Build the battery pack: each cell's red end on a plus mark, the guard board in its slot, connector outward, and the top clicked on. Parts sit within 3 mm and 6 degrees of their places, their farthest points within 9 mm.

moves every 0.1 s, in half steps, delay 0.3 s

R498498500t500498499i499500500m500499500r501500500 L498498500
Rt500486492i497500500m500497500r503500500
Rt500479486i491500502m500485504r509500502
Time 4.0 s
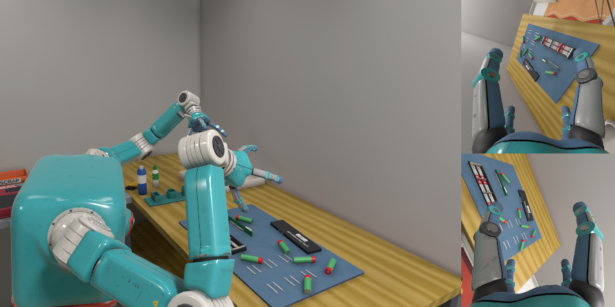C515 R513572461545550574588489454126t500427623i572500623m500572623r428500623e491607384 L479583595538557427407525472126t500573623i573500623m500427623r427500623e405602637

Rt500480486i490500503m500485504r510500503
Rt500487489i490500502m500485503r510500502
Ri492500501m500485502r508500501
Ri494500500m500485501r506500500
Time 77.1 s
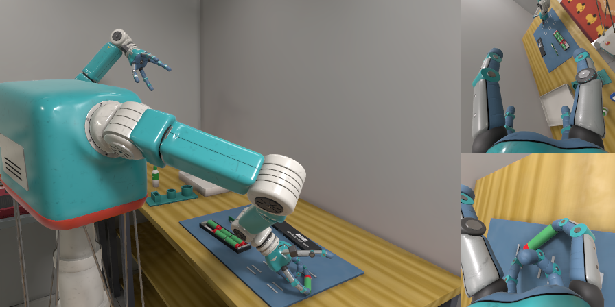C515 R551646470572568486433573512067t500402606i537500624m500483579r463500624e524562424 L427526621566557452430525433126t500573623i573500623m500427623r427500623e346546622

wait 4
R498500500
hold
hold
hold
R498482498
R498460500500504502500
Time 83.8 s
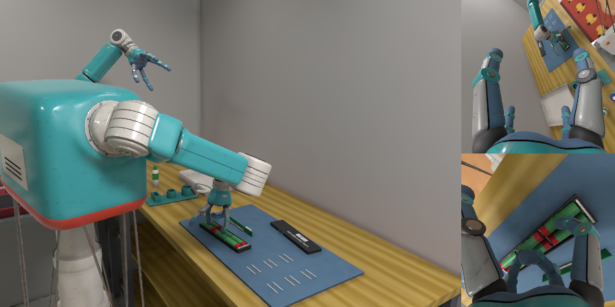C515 R490643539488598485580518558067t500402606i542500622m500483579r461500625e513575478 L427526621566557452430525433126t500573623i573500623m500427623r427500623e346546622

R501504496i501500502
R501492496
R503474496i503500502
R518454503500502500500i503500501
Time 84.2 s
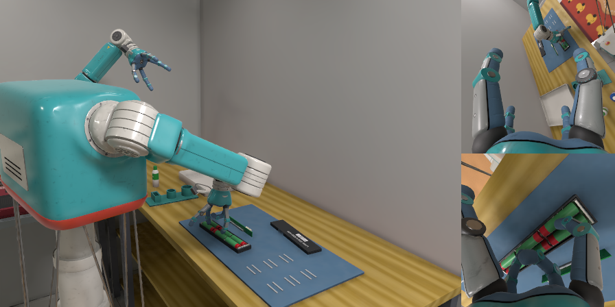C515 R490642539488598486579518558067t500402606i541500623m500483579r461500625e513575478 L427526621566557452430525433126t500573623i573500623m500427623r427500623e346546622

R537446507502504500500i501500499
R561460511502504502500i499500499
R581482514504506503500i499500499
R589498517504506503500
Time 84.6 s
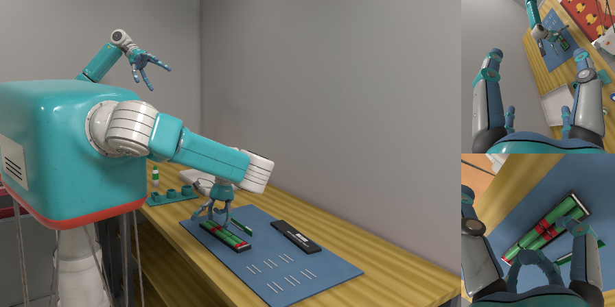C515 R493636540488598486580518557067t500402606i544500625m500483579r461500625e515573478 L427526621566557452430525433126t500573623i573500623m500427623r427500623e346546622

R585504516504506503500
R565506511504504501500
R541506508
R520502503
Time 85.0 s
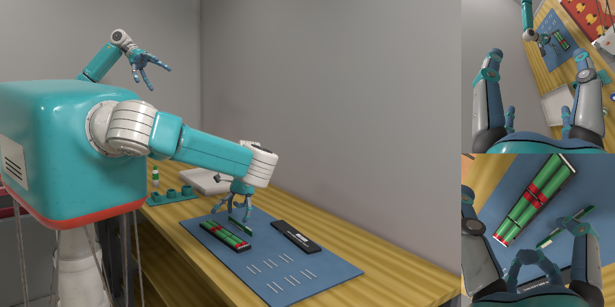C515 R510634543485598488582519554067t500402606i543500624m500483579r461500625e517569477 L427526621566557452430525433126t500573623i573500623m500427623r427500623e346546622

R506498501
R500498498500502500500
hold
R498498498500500500500i492500500r509500499
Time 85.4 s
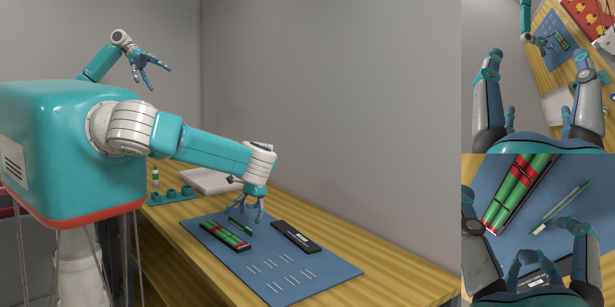C515 R518635544485598490583518553067t500402606i543500624m500483579r461500625e516568480 L427526621566557452430525433126t500573623i573500623m500427623r427500623e346546622

Ri489500500r512500499
Ri489500500r510500499
Ri490500500r505500499
hold
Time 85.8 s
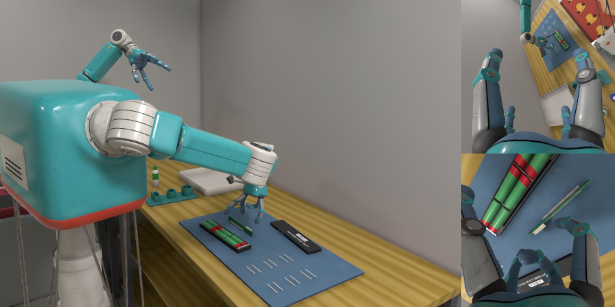C515 R518635544485598490583518553067t500402606i540500624m500483579r465500624e516568480 L427526621566557452430525433126t500573623i573500623m500427623r427500623e346546622

hold
hold
hold
hold
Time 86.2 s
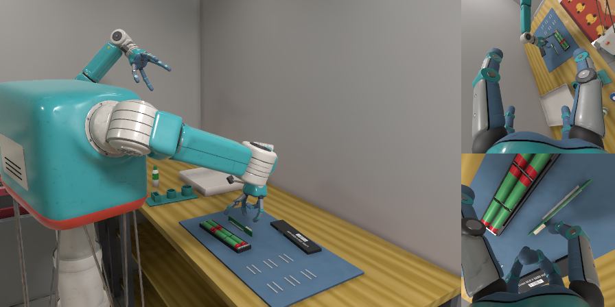C515 R518635544485598490583518553067t500402606i529500624m500483579r472500623e516568479 L427526621566557452430525433126t500573623i573500623m500427623r427500623e346546622

hold
R500506500
R502516502
R502532502
R502542500
R500536498
R498524498
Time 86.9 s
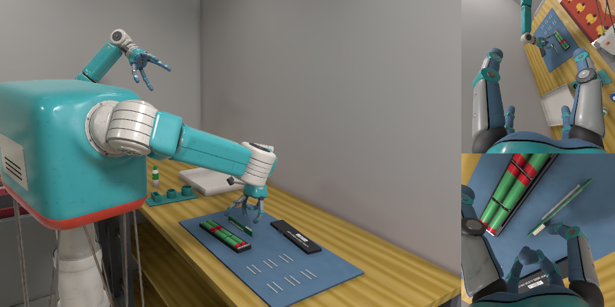C515 R518637545485598490583518553067t500402606i528500624m500483579r472500623e515569480 L427526621566557452430525433126t500573623i573500623m500427623r427500623e346546622

R493512495
R491504495
R495498495
hold
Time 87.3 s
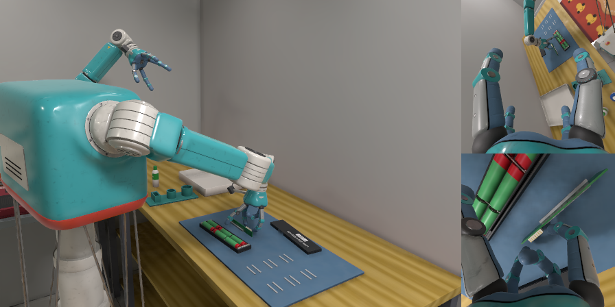C515 R519645545485598490583518553067t500402606i528500624m500483579r472500623e512572482 L427526621566557452430525433126t500573623i573500623m500427623r427500623e346546622

R498496498
hold
hold
Ri492500499r507500500
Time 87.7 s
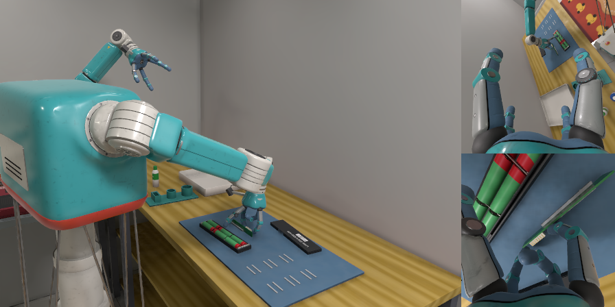C515 R517646544485598490583518553067t500402606i528500624m500483579r472500623e513573481 L427526621566557452430525433126t500573623i573500623m500427623r427500623e346546622

Ri493500501r507500501
Ri493500500r507500500
Ri493500499r507500499
Ri495500499
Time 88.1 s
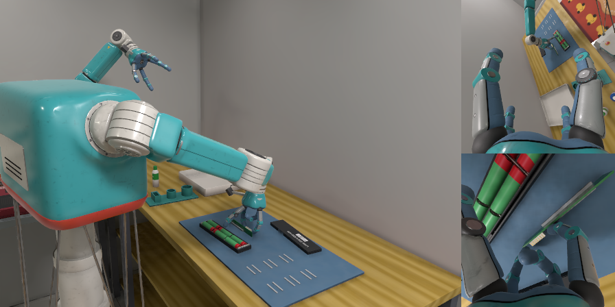C515 R517646544485598490583518553067t500402606i526500624m500483579r473500623e513573481 L427526621566557452430525433126t500573623i573500623m500427623r427500623e346546622

Ri495500499r506500499
Ri492500498r509500498
Ri490500497
Ri489500496r510500497
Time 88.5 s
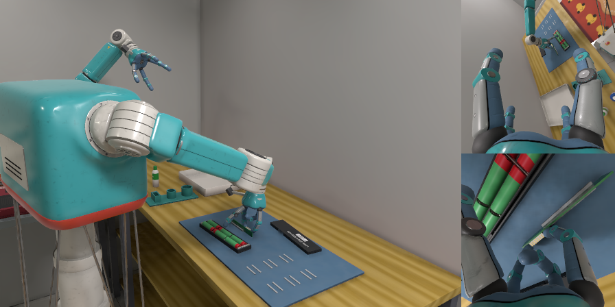C515 R517646544485598490583518553067t500402606i520500624m500483579r480500624e513573481 L427526621566557452430525433126t500573623i573500623m500427623r427500623e346546622

Ri488500495r511500496
Ri487500494r513500495
hold
R498496500
R498486500
R499474496
R495468481506494501500e527486466
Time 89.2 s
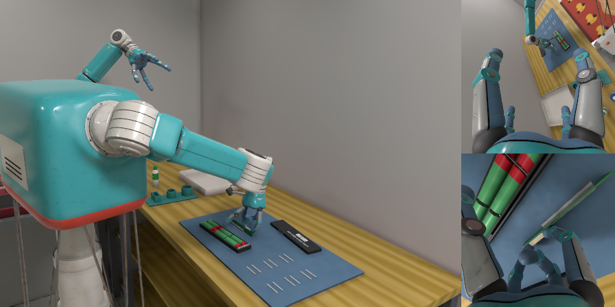C515 R517646544485598490583518553067t500402606i519500624m500483579r481500625e513573481 L427526621566557452430525433126t500573623i573500623m500427623r427500623e346546622

R489470466510490499500
R488482460508492499500
R488492468506494501500
R492498485
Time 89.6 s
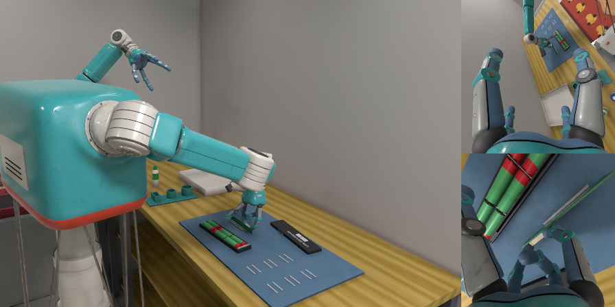C515 R517641542485599492581517556067t500402606i519500624m500483579r481500625e518571474 L427526621566557452430525433126t500573623i573500623m500427623r427500623e346546622

R497498495
hold
hold
R493498493
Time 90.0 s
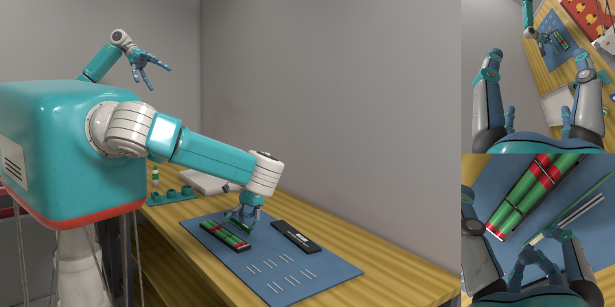C515 R515640537485599495579515559067t500402606i519500624m500483579r481500625e520571469 L427526621566557452430525433126t500573623i573500623m500427623r427500623e346546622

R488498488498500502500
R478498483495498503500
R471498480493498503500
R474502482
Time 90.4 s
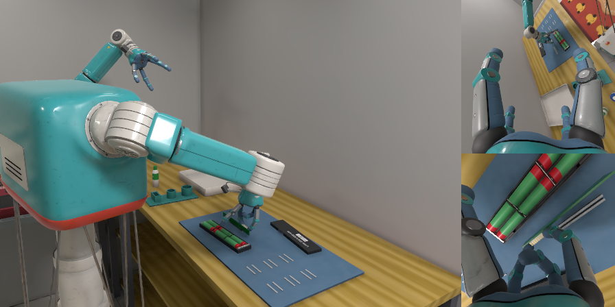C515 R514640536485599495579515559067t500402606i519500624m500483579r481500625e520571468 L427526621566557452430525433126t500573623i573500623m500427623r427500623e346546622

R484504488498498502500
R491506493
R497506495
R500506498
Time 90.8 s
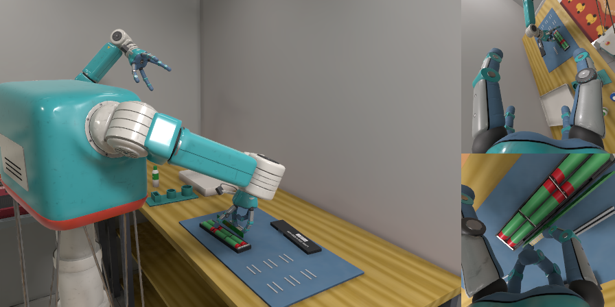C515 R509640532483598491578519559067t500402606i519500624m500483579r481500625e520572467 L427526621566557452430525433126t500573623i573500623m500427623r427500623e346546622

R503504496
R503502494
R503500494
R500500498496500497500
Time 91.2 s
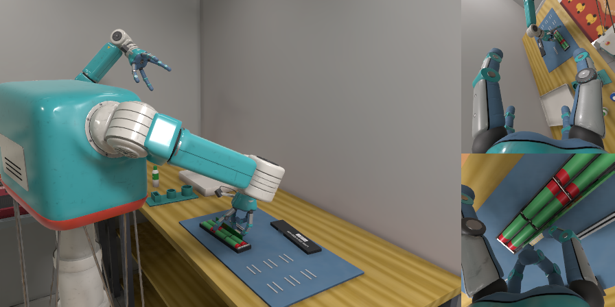C515 R508642532483598491578519560067t500402606i519500624m500483579r481500625e519573466 L427526621566557452430525433126t500573623i573500623m500427623r427500623e346546622

R498502500495500495500
R498504502
R498504500496502497500
hold
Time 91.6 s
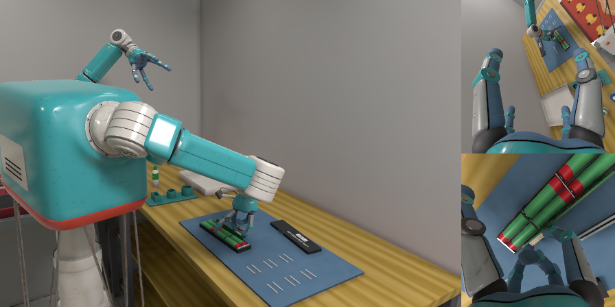C515 R509643531484598489578519560067t500402606i519500624m500483579r481500625e519574466 L427526621566557452430525433126t500573623i573500623m500427623r427500623e346546622

hold
hold
Ri507500500r492500500
Ri506500499r494500499
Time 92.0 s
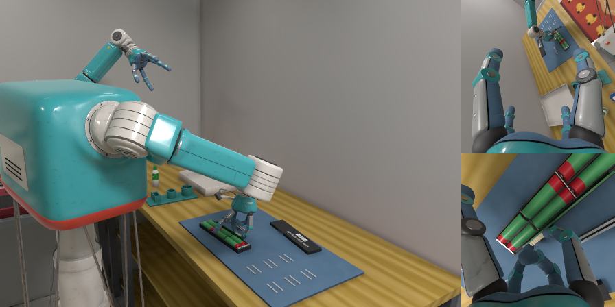C515 R509644531485598487579519559067t500402606i519500624m500483579r481500625e519574468 L427526621566557452430525433126t500573623i573500623m500427623r427500623e346546622

Ri506500499r494500499
Ri507500499r493500499
Ri509500500r492500500
Ri510500501r491500500
Ri510500501r491500500
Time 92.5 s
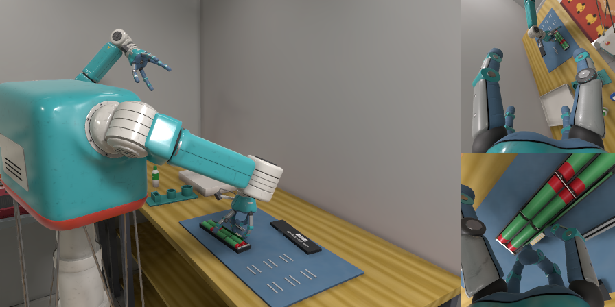C515 R509644531485598487579519559067t500402606i524500623m500483579r476500624e519574468 L427526621566557452430525433126t500573623i573500623m500427623r427500623e346546622

Ri509500500r492500500
hold
hold
hold
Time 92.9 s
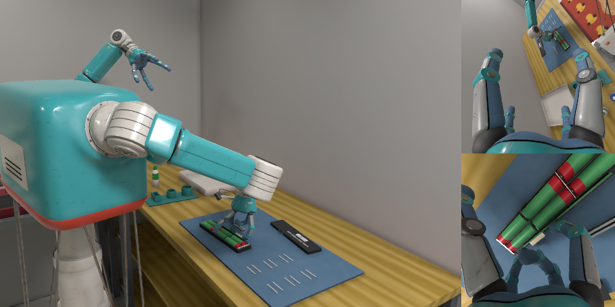C515 R509644531485598487579519559067t500402606i534500624m500483579r466500624e519574468 L427526621566557452430525433126t500573623i573500623m500427623r427500623e346546622

hold
R498476500
R502454500500502500500
R518446501498522502500
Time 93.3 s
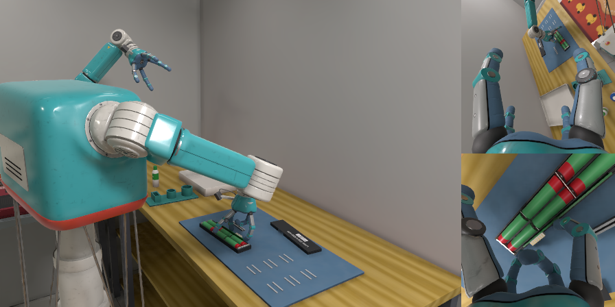C515 R509644531485598487579519559067t500402606i540500623m500483579r461500624e519574468 L427526621566557452430525433126t500573623i573500623m500427623r427500623e346546622

R538450501497544506500
R552466503497558508500
R560480505499564508500
R560492503499564510500e503494490
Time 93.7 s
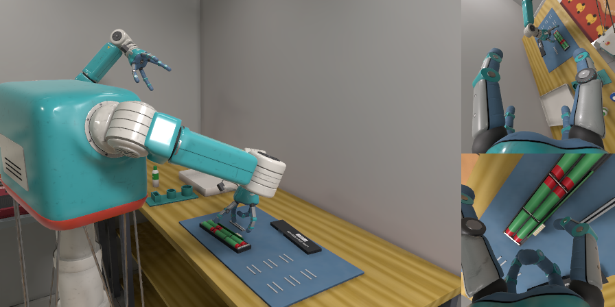C515 R511636531483598488584521549067t500402606i540500623m500483579r461500624e520571467 L427526621566557452430525433126t500573623i573500623m500427623r427500623e346546622

R558496502501566510500e505494493
R556496504501566508500
R554498502501566508500
R554498502503566508500
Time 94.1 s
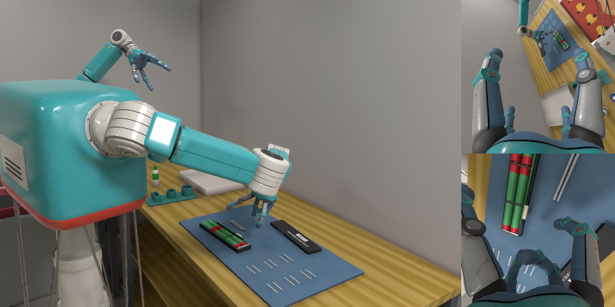C515 R524632533473596497596527506067t500402606i540500623m500483579r461500624e522569465 L427526621566557452430525433126t500573623i573500623m500427623r427500623e346546622

R554498502505566507500
R554500502505564507500
R556504502505564507500
R560510505507564505500
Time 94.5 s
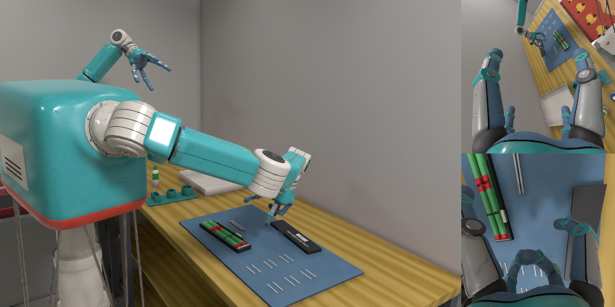C515 R536632534469594513585533460067t500402606i540500623m500483579r461500624e522569463 L427526621566557452430525433126t500573623i573500623m500427623r427500623e346546622

R560514505507562505500
R550516503506548503500
R534514501504532501500
R516508500
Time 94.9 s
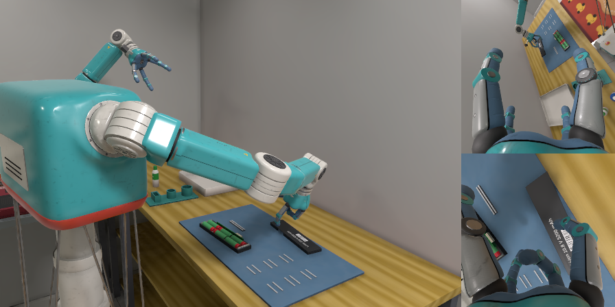C515 R549634535475592530556539427067t500402606i540500623m500483579r461500624e522571460 L427526621566557452430525433126t500573623i573500623m500427623r427500623e346546622

R504500499502504500500
hold
hold
R498506500
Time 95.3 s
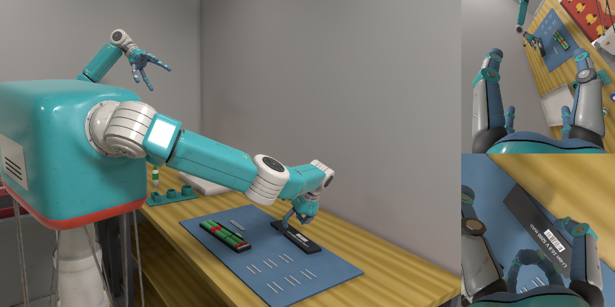C515 R555637536481591537539542418067t500402606i540500623m500483579r461500624e521572461 L427526621566557452430525433126t500573623i573500623m500427623r427500623e346546622

R498518502
R497532506
R495542507498500498500
R495536505
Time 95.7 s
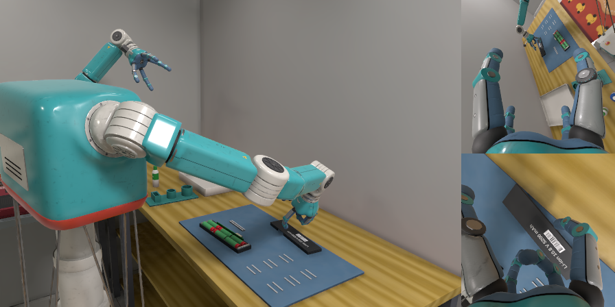C515 R555638536481591538539542418067t500402606i540500623m500483579r461500624e521573461 L427526621566557452430525433126t500573623i573500623m500427623r427500623e346546622

R496524501
R498510500
hold
hold
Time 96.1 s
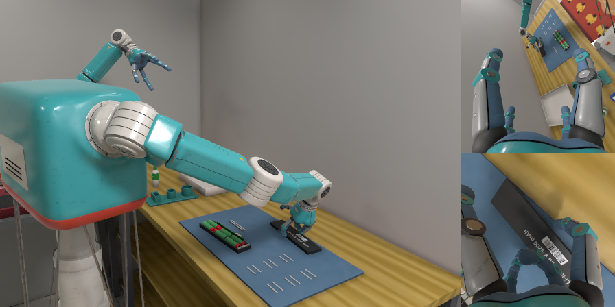C515 R555646537482591537540541418067t500402606i540500623m500483579r461500624e518576466 L427526621566557452430525433126t500573623i573500623m500427623r427500623e346546622

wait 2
Ri491500500r509500500
Rr510500500
Ri491500500r510500500
Ri492500500r507500500
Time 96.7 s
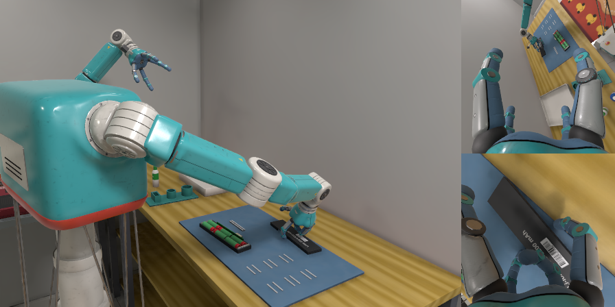C515 R555648537482591537540541418067t500402606i538500623m500483579r463500624e518576467 L427526621566557452430525433126t500573623i573500623m500427623r427500623e346546622

Ri491500500r509500499
Ri490500499r512500497
Ri488500498r514500496
Ri486500496
hold
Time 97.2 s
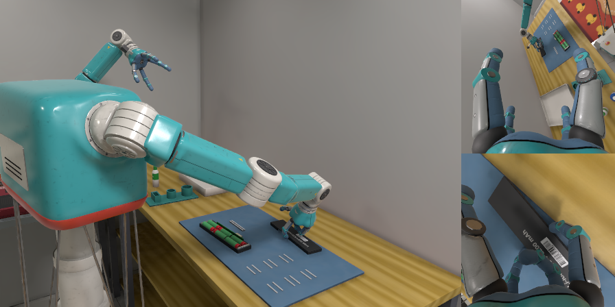C515 R555647537482591537540541418067t500402606i532500625m500483579r470500624e518576467 L427526621566557452430525433126t500573623i573500623m500427623r427500623e346546622

hold
R498480500
R496460499500498500500
R482440499502486500500e522476471
R464432501502472500500e522474473
R449446501500454500500
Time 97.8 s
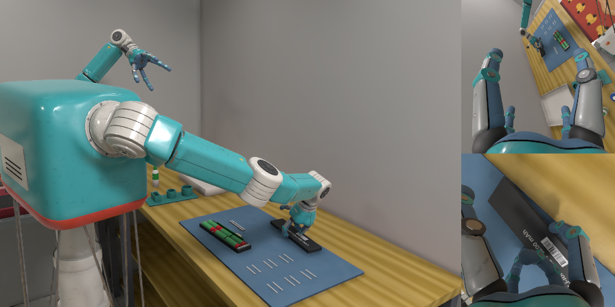C515 R554645538482591537540541418067t500402606i531500625m500483579r470500624e518576466 L427526621566557452430525433126t500573623i573500623m500427623r427500623e346546622

R441470504500440500500
R443486504500432500500
R447492504500430500500
R453496503500432500500
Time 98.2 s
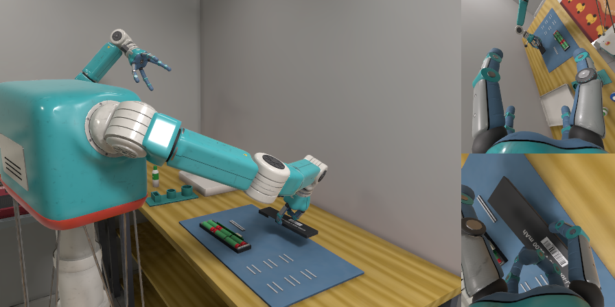C515 R546634538473591531559542431067t500402606i531500625m500483579r470500624e522571461 L427526621566557452430525433126t500573623i573500623m500427623r427500623e346546622

R455496504500432500500
R459498502500430500500
R461496502500430500500
R463496503500430498500
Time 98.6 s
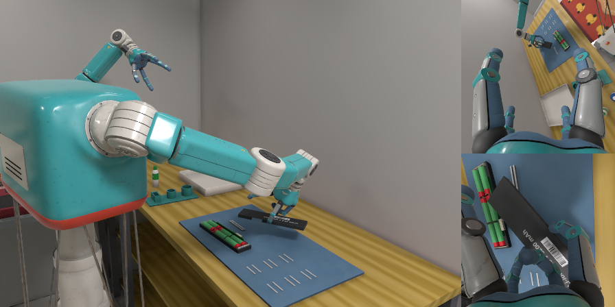C515 R535633538461591514585542469067t500402606i531500625m500483579r470500624e520570469 L427526621566557452430525433126t500573623i573500623m500427623r427500623e346546622

R463498503500430498500
R463498503500430500500
R465496503500430500500
R467498503500432500500
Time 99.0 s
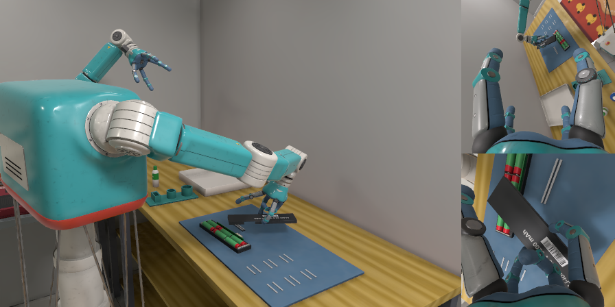C515 R526633539460591490588542522067t500402606i531500625m500483579r470500624e515568481 L427526621566557452430525433126t500573623i573500623m500427623r427500623e346546622

R467498501500432500500e486490528
R467498501500430500500
R467498501500430500500
R467500501500432500500
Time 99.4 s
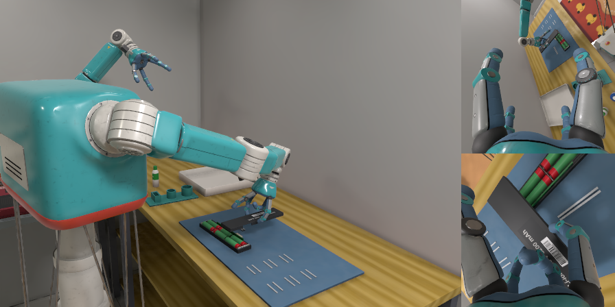C515 R519633539469591471566542562067t500402606i531500625m500483579r470500624e511567489 L427526621566557452430525433126t500573623i573500623m500427623r427500623e346546622

R467500501500432500500
R467502501500430500500
R467502501500432500500
R466504499500432500500
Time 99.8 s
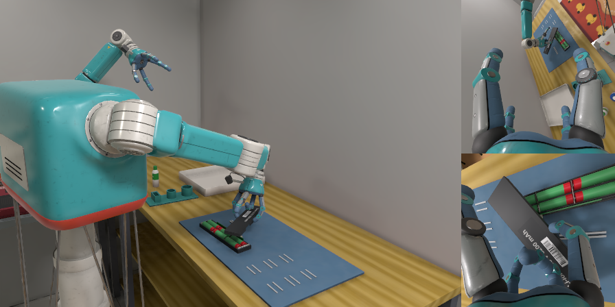C515 R514634539485591461531542585067t500402606i531500625m500483579r470500624e509566491 L427526621566557452430525433126t500573623i573500623m500427623r427500623e346546622

R466506499500430500500e500494502
R466508499500430500500
R466510499500434500500
R472510500500450500500
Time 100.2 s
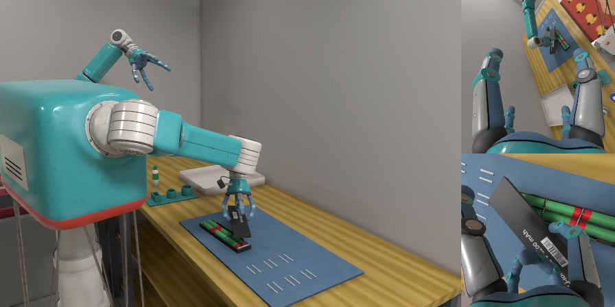C515 R507635540506591458485542589067t500402606i531500625m500483579r470500624e508567492 L427526621566557452430525433126t500573623i573500623m500427623r427500623e346546622

R482506499500466500500
R490502499500482500500
hold
hold
